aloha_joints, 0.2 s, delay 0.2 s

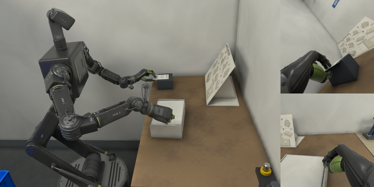R joints 47 63 -52 101 57 -42 74, 571 -272 148, 23 59 -77, 93 -37 -1, 0, tips 15 41 124, 24 50 125, 6 50 125, -10 41 61, -21 40 55. L joints -1 47 -34 107 -69 -56 109, 506 342 75, 82 26 -50, -48 -15 -87, 12, tips 15 -33 124, 23 -60 125, 6 -60 125, -10 -40 66, -21 -39 60. Torso joints 385. Base. Camera 531 -1350 884, -7 87 -48, 99 2 -11
[-0.017, 0.824, -0.587, 1.862, -1.201, -0.986, 1.909, 0.13, 0.015, -0.033, 0.124, 0.023, -0.060, 0.125, 0.006, -0.060, 0.125, -0.010, -0.040, 0.066, -0.021, -0.039, 0.060, 0.824, 1.105, -0.905, 1.766, 0.999, -0.732, 1.286, 0.00, 0.015, 0.041, 0.124, 0.024, 0.050, 0.125, 0.006, 0.050, 0.125, -0.010, 0.041, 0.061, -0.021, 0.040, 0.055, 0.385, 0.000, 0.000, 0.000]

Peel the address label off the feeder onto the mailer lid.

[-0.017, 0.824, -0.587, 1.862, -1.201, -0.986, 1.909, 0.07, 0.015, -0.038, 0.125, 0.024, -0.059, 0.126, 0.007, -0.059, 0.125, -0.010, -0.040, 0.066, -0.021, -0.039, 0.060, 0.824, 1.106, -0.905, 1.767, 0.999, -0.732, 1.286, 0.00, 0.015, 0.045, 0.123, 0.023, 0.048, 0.125, 0.006, 0.049, 0.124, -0.010, 0.040, 0.061, -0.020, 0.040, 0.056, 0.385, 0.000, 0.000, 0.001]
